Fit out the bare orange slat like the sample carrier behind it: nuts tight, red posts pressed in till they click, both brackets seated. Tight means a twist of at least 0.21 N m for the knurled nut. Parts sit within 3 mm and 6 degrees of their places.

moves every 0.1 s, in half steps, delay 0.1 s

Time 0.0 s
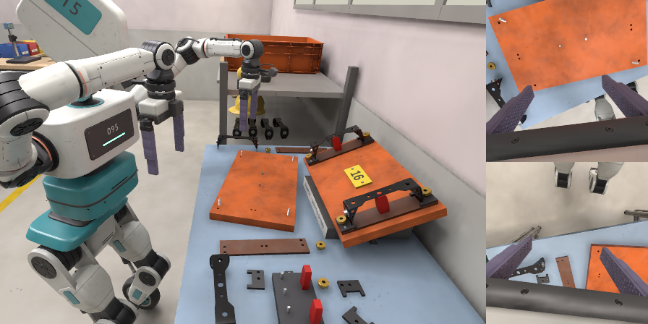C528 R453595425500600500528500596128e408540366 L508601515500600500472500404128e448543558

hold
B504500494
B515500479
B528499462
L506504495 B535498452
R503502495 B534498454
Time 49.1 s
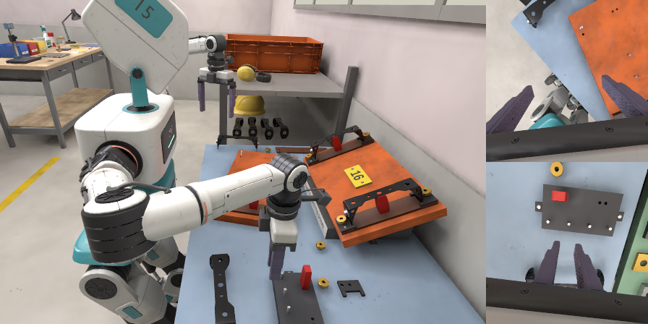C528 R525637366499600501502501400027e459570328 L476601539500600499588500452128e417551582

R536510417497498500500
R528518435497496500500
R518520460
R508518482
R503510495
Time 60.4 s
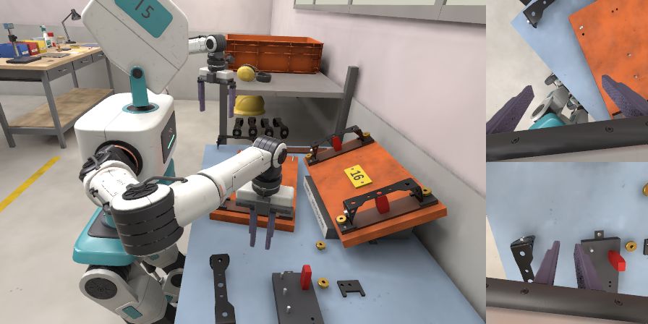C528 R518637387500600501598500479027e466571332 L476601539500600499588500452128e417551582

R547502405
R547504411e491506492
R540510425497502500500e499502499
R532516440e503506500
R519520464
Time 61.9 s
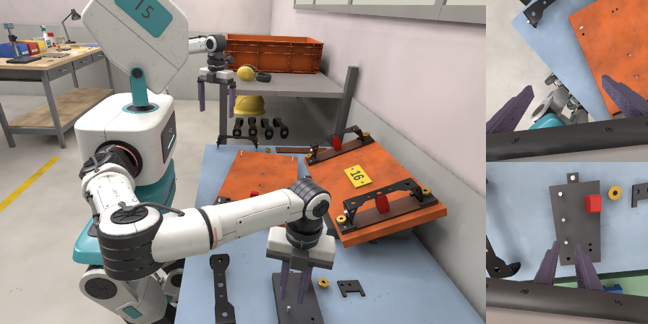C528 R532647360500600500598500478027e464577329 L476601539500600500588500452128e417551582

R500542500
R500528500
R500514500
hold
hold
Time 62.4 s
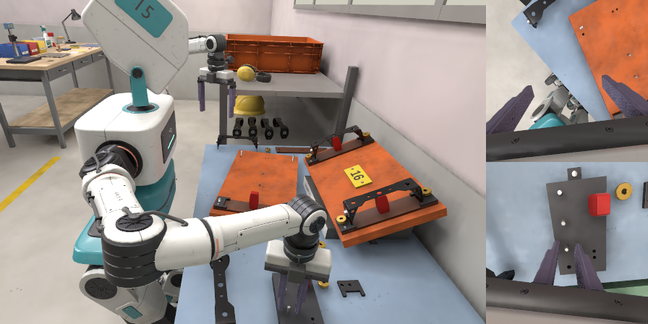C528 R532654360500600500598500478027e464579329 L476601539500600500588500452128e417551582

R500500500501500499473
hold
hold
hold
hold
hold
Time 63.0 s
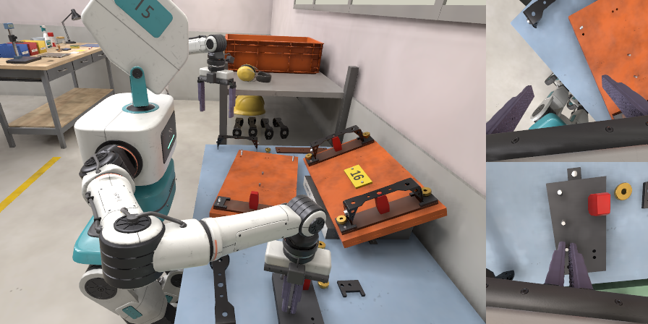C528 R532654360501600500598500478007e464579329 L476601539500600500588500452128e417551582

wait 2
R500494500
R500488500
R500480500
R500468503
R502444514
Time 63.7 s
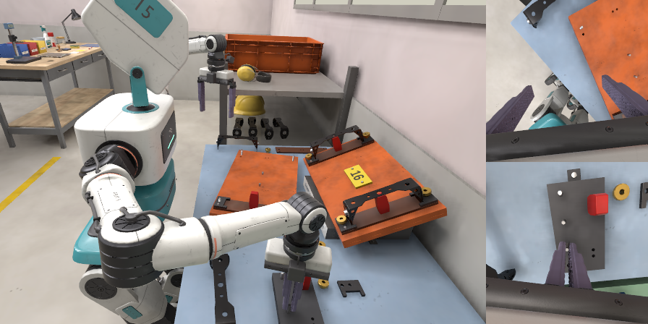C528 R532650360501600500598499478007e463578329 L476601539500600500588500452128e417551582

R505424530e515466516
R509428559e527458527
R512444583
R514464597500498503500
R515478604
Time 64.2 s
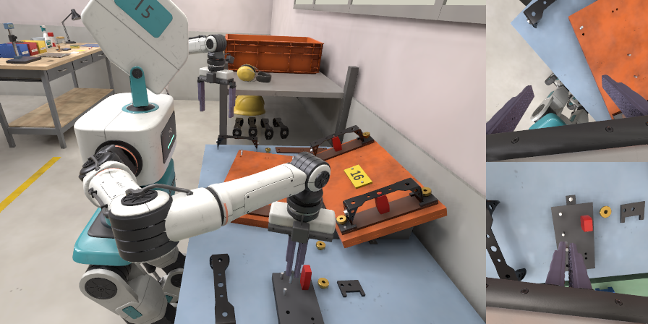C528 R534633375500600500598500478007e472569337 L476601539500600500588500452128e417551582

R515488607
R515494607501498499500
R515498607e547484562
R515500607e544482568
R515502607e544486574
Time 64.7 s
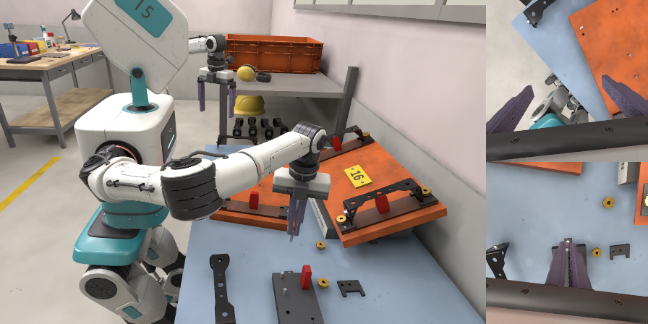C528 R538631404499600500598501480007e486564354 L476601539500600500588500452128e417551582

R516502606
R517500607501498499500
R516498609
R513502606
R515504602
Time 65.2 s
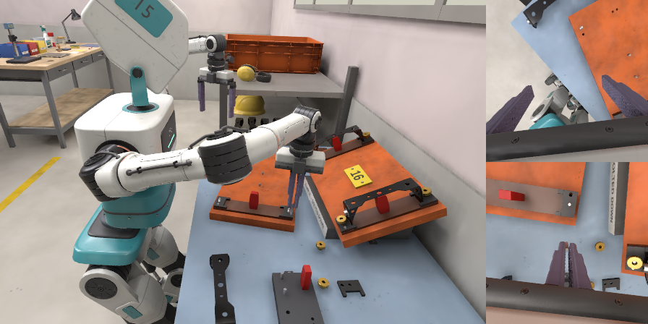C528 R542631434499600500598501480007e496564378 L476601539500600500588500452128e417551582

R513512587
R510518569
R506520540
R505518517501498499500
R502510506
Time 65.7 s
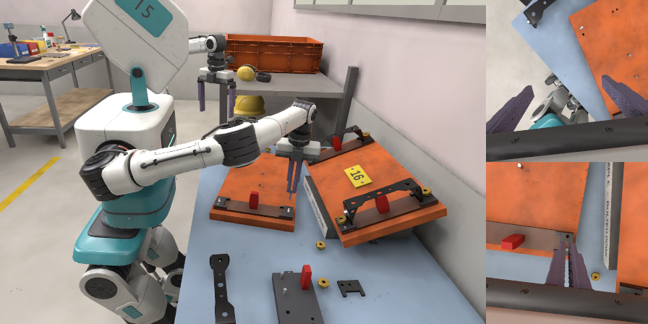C528 R545635453500600500598500481007e499567393 L476601539500600500588500452128e417551582

hold
hold
hold
hold
R500508500
R500518500
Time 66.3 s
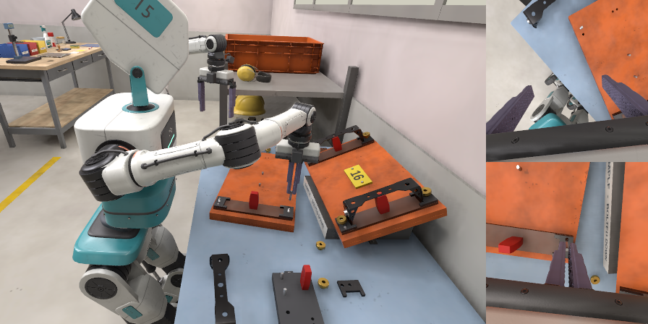C528 R545636453500600501598500481007e499568393 L476601539500600500588500452128e417551582

R501528499
R501534499
R500528500
R500520500
R500512500
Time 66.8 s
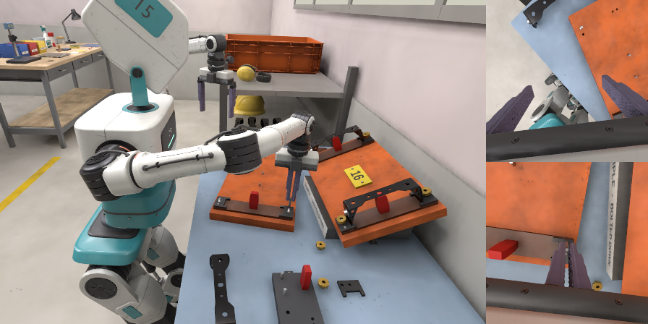C528 R545644453500600501598500481007e500571392 L476601539500600500588500452128e417551582

R500508500
hold
hold
hold
R500502500e499496501
R500508500e499496501
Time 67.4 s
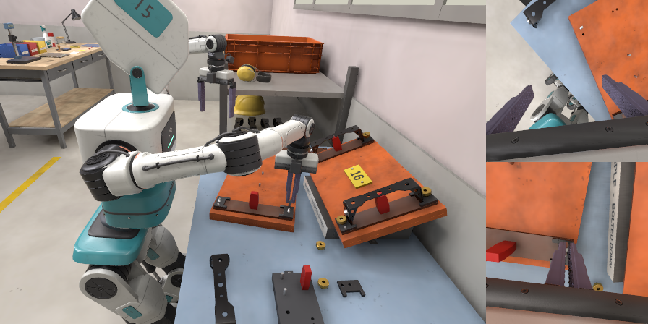C528 R545645453500600501598500481007e500571392 L476601539500600500588500452128e417551582

R499516501
R500522500
R500522500
R500520500
R500518500
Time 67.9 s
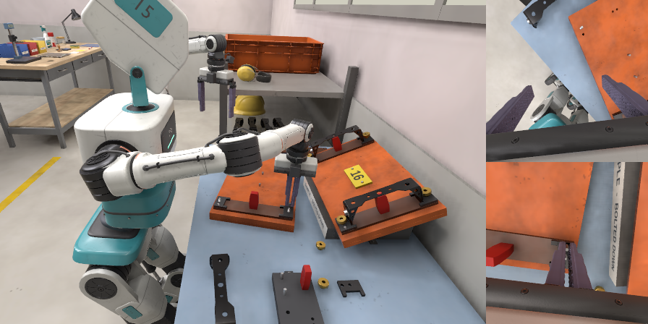C528 R545649453500600501598500481007e501573393 L476601539500600500588500452128e417551582

R500512500
hold
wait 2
R500500500500500500513
hold
hold
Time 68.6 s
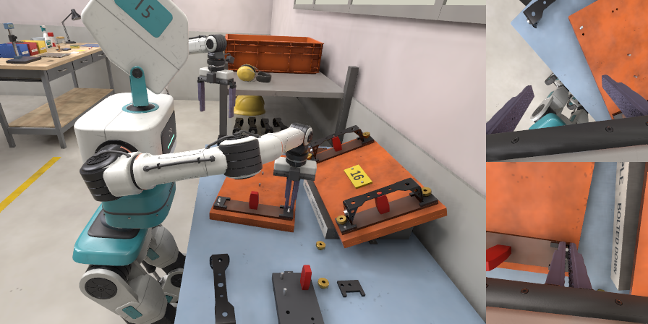C528 R545651453500600500598500481007e501574393 L476601539500600500588500452128e417551582

hold
hold
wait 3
R500490500
R501478499499496499527
R507468486496480501500
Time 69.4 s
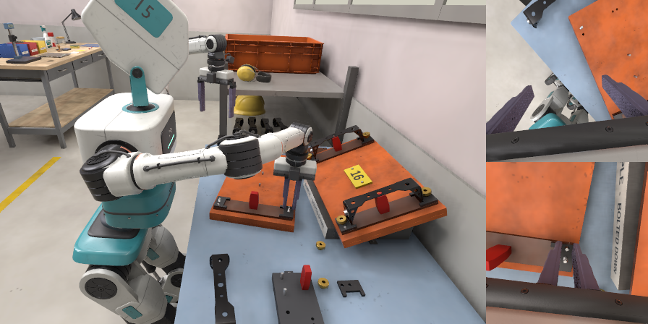C528 R545650453500600500598500482020e501572393 L476601539500600500588500452128e417551582

R510466472493464501500
R517474461489448499500
R520486450486436499500
R523494448485430498500
R523496450485430495500
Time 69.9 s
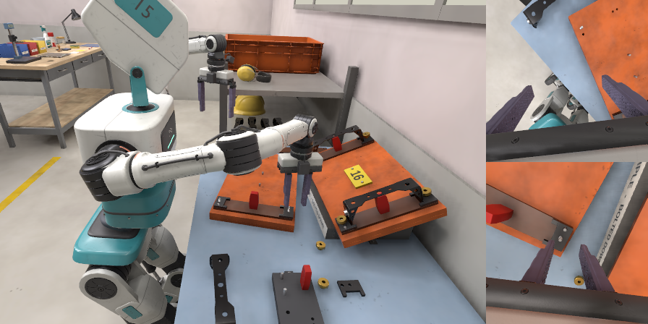C528 R549643443502600491596500526047e500570390 L476601539500600500588500452128e417551582

R523498453486430493500
R523498456488430492500
R524500458488430489500
R524500460489430488500e486488448
R524500460492430488500
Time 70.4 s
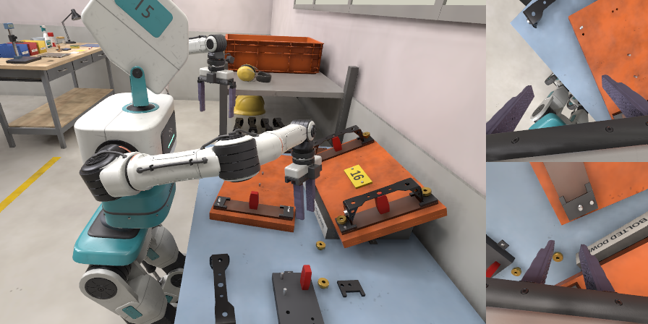C528 R555643431519597486559500581047e498568379 L476601539500600499588500452128e417551582

R524502460494430487500
R525506459497432487500
R524510460498434486500
R520516469499442487500
R516522475501454492500
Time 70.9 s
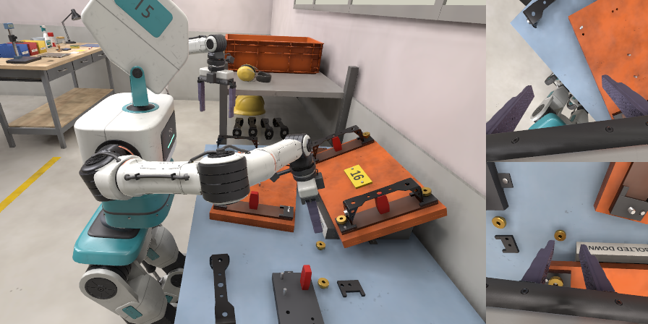C528 R562645420537593501498500600047e491572359 L476601539500600499588500452128e417551582

R508520485500470494500
R503514495502484496500
R501508499500492497500
R501504499
R500502500
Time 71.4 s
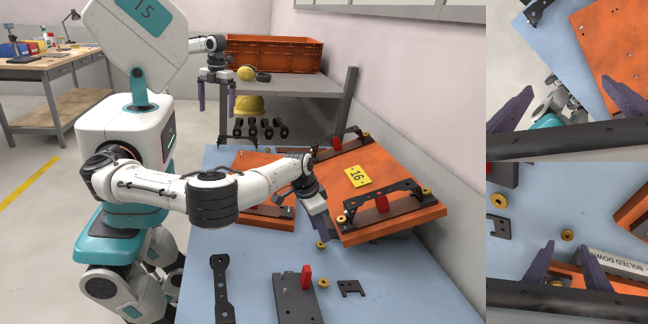C528 R564649417540591509477500597047e489575354 L476601539500600500588500452128e417551582

hold
hold
R501510499
R503522500
R503540500
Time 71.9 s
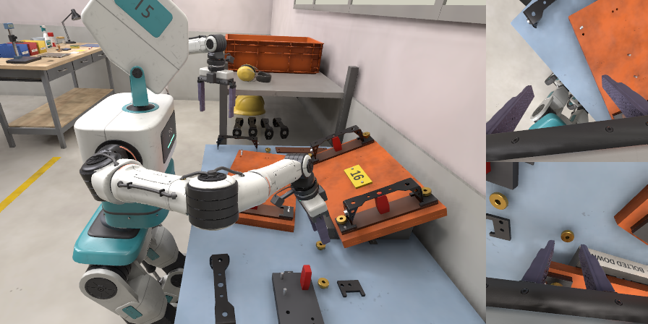C528 R564651417540591509477500597047e490576354 L476601539500600500588500452128e417551582

R503550500
R501544499e505510506
R500528500e504506504
R501510501
R500504500
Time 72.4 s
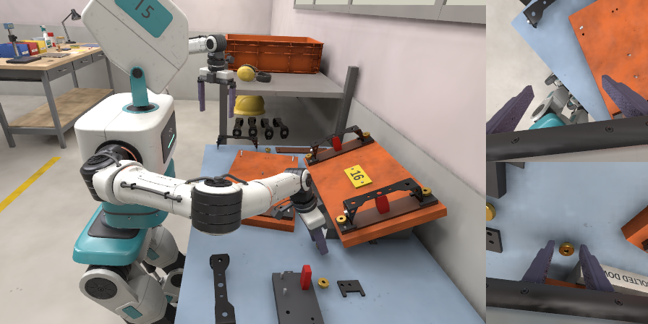C528 R564660417540591509477500597047e491579355 L476601539500600500588500452128e417551582

hold
hold
R499500499500498500460
R500500500500498500460
R500500500500500500460
hold
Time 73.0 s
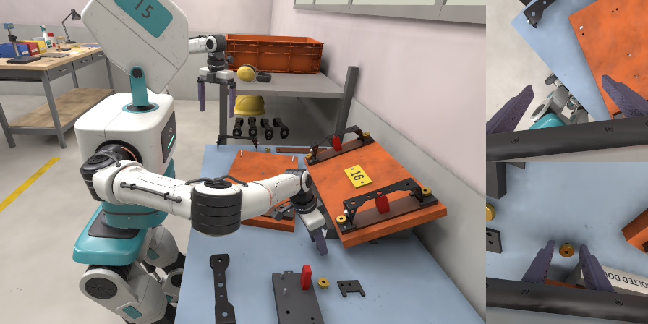C528 R564660417540591510476500597039e491580355 L476601539500600500588500452128e417551582

R500500500500500500472
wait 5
R500496500
R500488500
R499466501
R496442501
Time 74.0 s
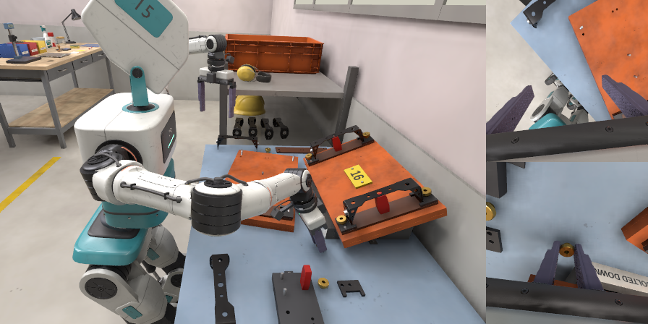C528 R564659417540591509477500597027e490578355 L476601539500600500588500452128e417551582

R484420503500496500500
R468412507
R442430513499494501500
R422454523500494503500e474468480
R418478540501494501500e485474492
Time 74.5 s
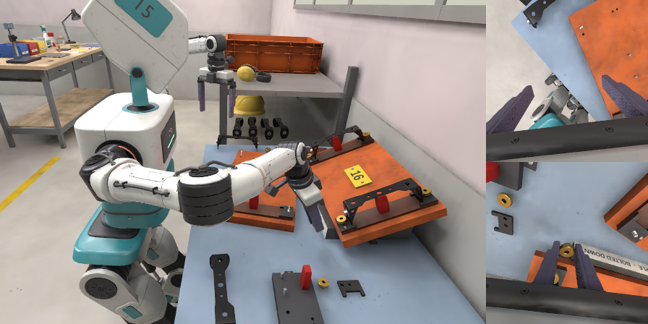C528 R555639420540591511473501596027e485569350 L476601539500600500588500452128e417551582

R427494559500494500500e502478514
R457500581500494500500
R489502593500494503500
R505504587
R507508568501498499500
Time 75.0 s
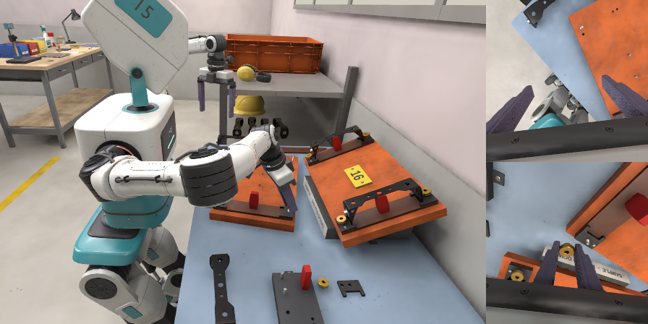C528 R543637439538592513468500595027e491565363 L476601539500600500588500452128e417551582

R509508543
R506510522501498499500
R502508509
hold
hold
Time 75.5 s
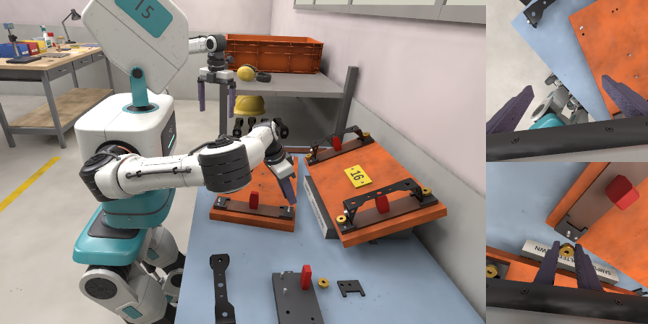C528 R544640448539591514467500594027e494566368 L476601539500600500588500452128e417551582

hold
hold
R500506500
R500516500
R497526500
R497530500
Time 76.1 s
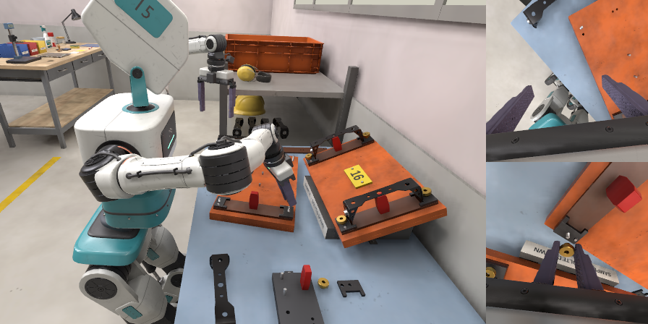C528 R544643448539591514467500594027e494568368 L476601539500600500588500452128e417551582

R499526499
R500518500
R500512500
R500508500
hold
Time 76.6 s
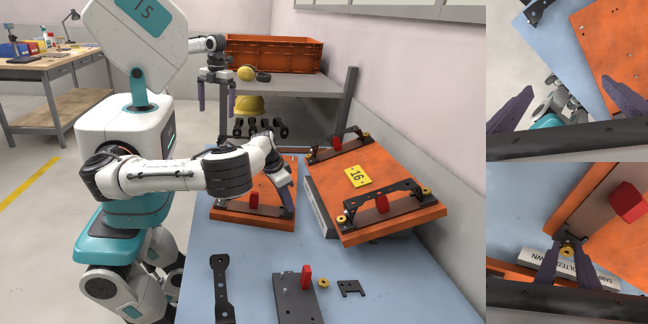C528 R543648447539591513467500594027e495570368 L476601539500600500588500452128e417551582

hold
R501498501
hold
hold
R501500501
R501502501500500500513
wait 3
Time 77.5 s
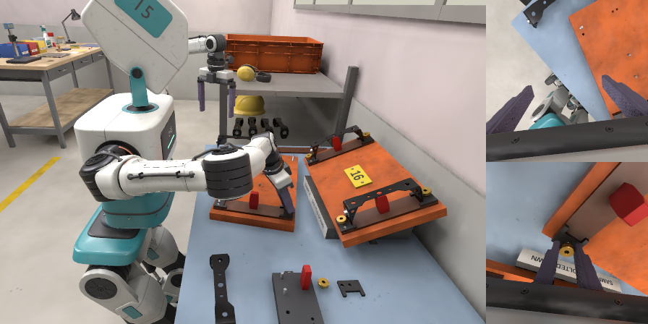C528 R543648447539591513467500594035e495570368 L476601539500600500588500452128e417551582

hold
hold
hold
R501500499497494508500
R501500499493488517500
R500502500492486521500
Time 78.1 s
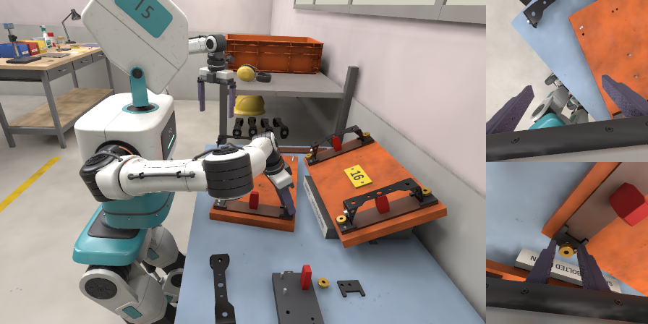C528 R544648447534593513464500593040e496571370 L476601539500600500588500452128e417551582

R500502500492488521500
R499502501492488521500
R500500500490486519500
R500500500490486519500
R500502500489486518500
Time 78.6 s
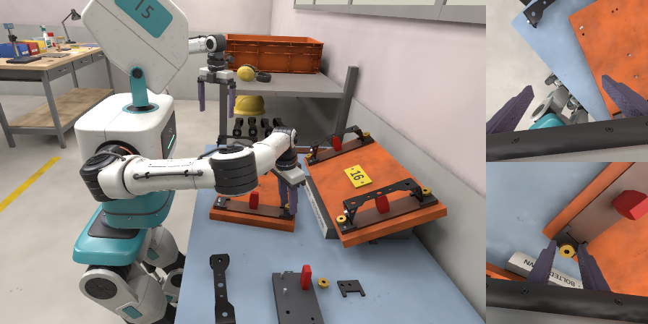C528 R544648447514599508452500588040e499573378 L476601539500600500588500452128e417551582

R500502500487486519500
R500502500489488518500
R500500500492492509500
R500500500
hold
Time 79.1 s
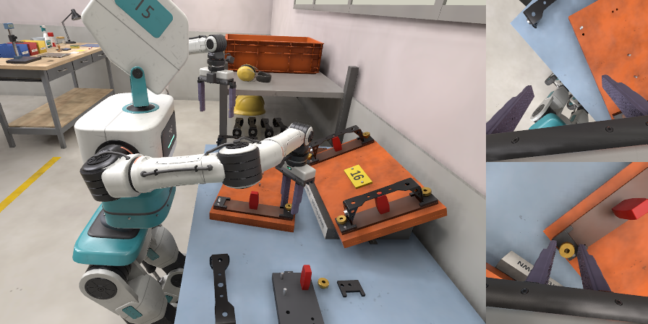C528 R544649448500600500443500582040e501575386 L476601539500600500588500452128e417551582

R501500499500502500460
hold
hold
hold
hold
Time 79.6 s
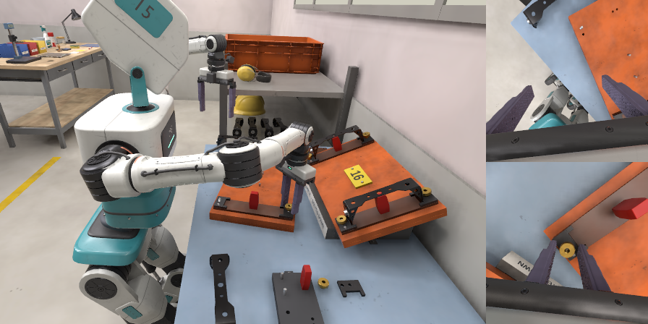C528 R544649447500600500444500583036e501575386 L476601539500600500588500452128e417551582

hold
hold
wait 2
R500500500500506500500
R500500500500544500500e497490500
R500500500500584500500
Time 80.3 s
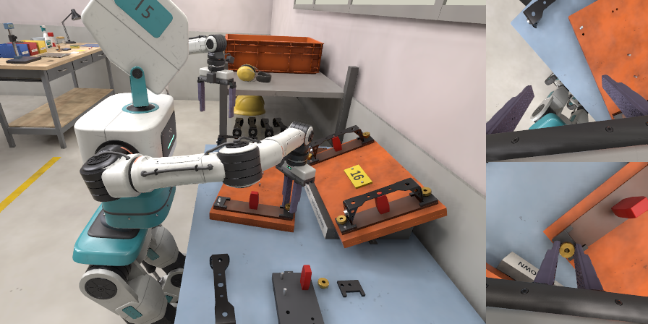C528 R544649447500600500456500590026e501574387 L476601539500600500588500452128e417551582

R500500500500602500500
R500500500500604500500
R500500500500604500500
R500500500499606499500e496484504
R500500500499606499500
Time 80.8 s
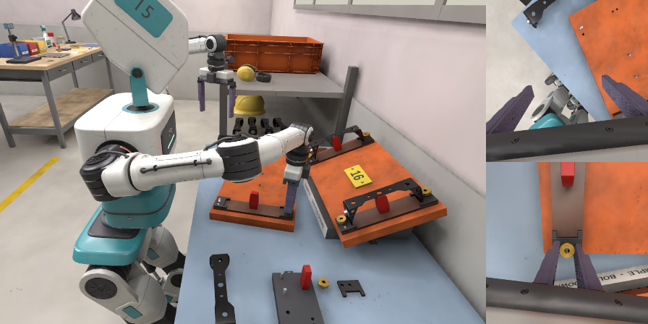C528 R544649447500600500551500586026e500571387 L476601539500600500588500452128e417551582

R500500500500604500500
R500500500500604500500e495482507
R500500500500606500500
R500500500500606500500
R500500500500606500500
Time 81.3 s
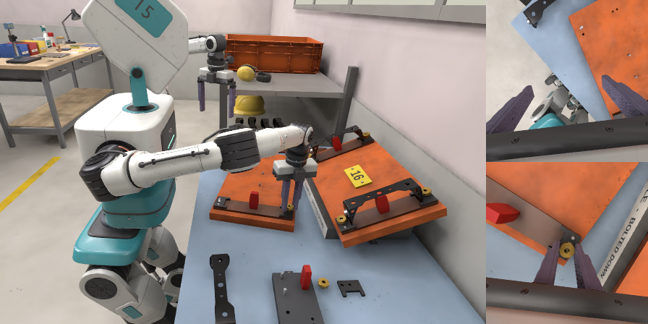C528 R544649447500600500600500504026e499567389 L476601539500600500588500452128e417551582

R500500500500606500500
R500500500500604500500e494480511
R500500500500604500500
R500500500500606500500
R500500500500606500500
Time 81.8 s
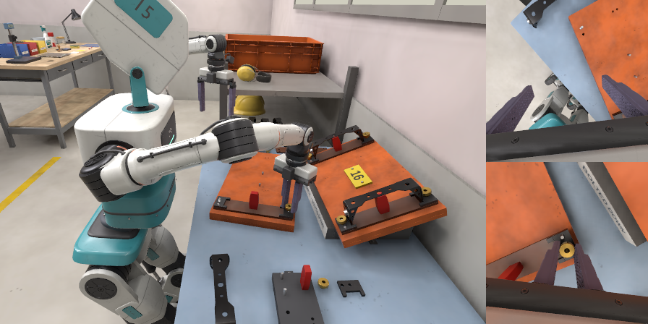C528 R544649447500600500557500418026e497563391 L476601539500600500588500452128e417551582

R500500500500604500500
R500500500500604500500
R500500500499606501500
R500500500500606500500e497490508
R500500500499604499500e501502499
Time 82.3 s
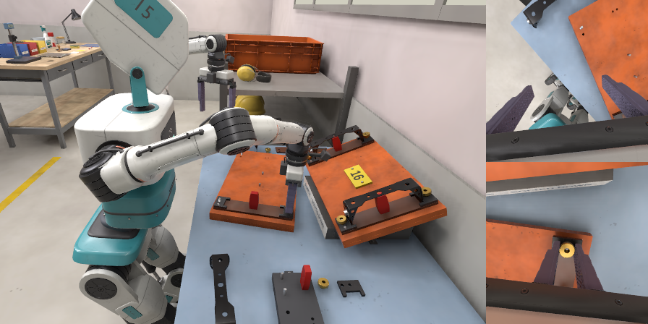C528 R544649447500600500461500408026e496559394 L476601539500600500588500452128e417551582

R500500500500604500500
R500500500500606500500e500498503
R500498500499606501500
R500498500500606500500e497492508
R500498500500606500500
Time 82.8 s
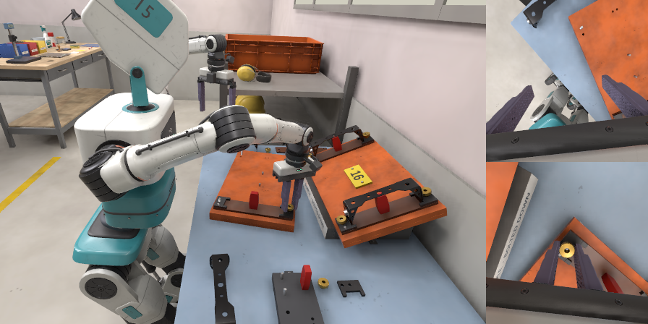C528 R544649447500600500401500483026e496558394 L476601539500600500588500452128e417551582

R500498500500598500510
R500498500500560500509
R500498500500522500500
hold
hold
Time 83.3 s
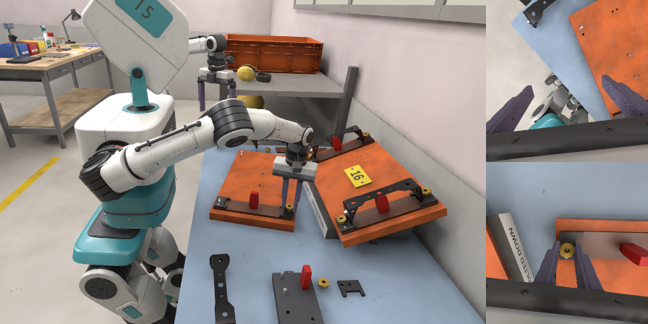C528 R544649447500600500405500531035e495556396 L476601539500600500588500452128e417551582

hold
hold
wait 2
R500502500500456500500
R500502500500410500500
R499500499500396500500
